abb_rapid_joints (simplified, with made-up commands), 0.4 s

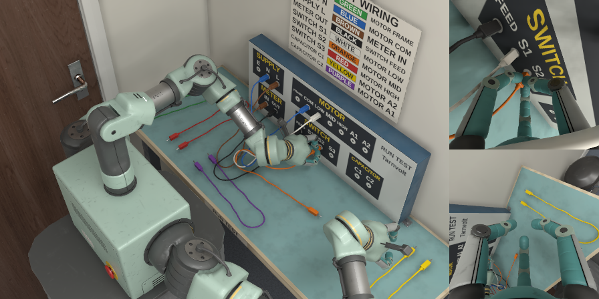R joints 68 76 -63 133 82 -93 -90, 485 -369 200, 64 -6 -76, -76 7 -64, 30, tips 0 -23 146, 20 11 147, -20 11 147. L joints 91 10 -124 93 48 -78 -42, 659 33 73, 82 0 -57, 57 0 82, 2, tips 0 4 141, 11 -4 144, -11 -4 144. Torso joints 394. Base. Camera -261 -752 1411, 40 54 -75, 78 -62 -3
T_ROB_R: MoveAbsJ [67.9,75.9,-63.5,132.9,81.9,-92.8,-89.8], v10, fine, tool0;
T_ROB_R: g_MoveTo 29.8;
T_ROB_R: Set_thumb [0.0,-23.0,146.3];
T_ROB_R: Set_index [20.0,11.2,146.8];
T_ROB_R: Set_middle [-19.7,11.4,146.6];
T_ROB_L: MoveAbsJ [90.5,10.3,-124.0,92.6,47.9,-78.1,-42.2], v10, fine, tool0;
T_ROB_L: g_MoveTo 2.3;
T_ROB_L: Set_thumb [0.0,4.0,141.5];
T_ROB_L: Set_index [10.8,-4.3,144.3];
T_ROB_L: Set_middle [-11.2,-4.0,144.2];
Set_torso [393.5];
Set_base [0.0,0.0,0.0];

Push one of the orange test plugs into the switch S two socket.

T_ROB_R: MoveAbsJ [67.8,75.7,-63.6,132.4,81.7,-92.6,-90.2], v10, fine, tool0;
T_ROB_R: g_MoveTo 29.7;
T_ROB_R: Set_thumb [0.0,-22.6,146.4];
T_ROB_R: Set_index [19.8,11.2,146.9];
T_ROB_R: Set_middle [-19.6,11.5,146.7];
T_ROB_L: MoveAbsJ [90.8,9.5,-125.0,89.5,47.3,-75.1,-43.5], v40, fine, tool0;
T_ROB_L: g_MoveTo 27.0;
T_ROB_L: Set_thumb [0.0,-14.1,127.5];
T_ROB_L: Set_index [-21.9,13.3,115.3];
T_ROB_L: Set_middle [22.1,12.6,115.1];
Set_base [-0.1,0.0,0.0];
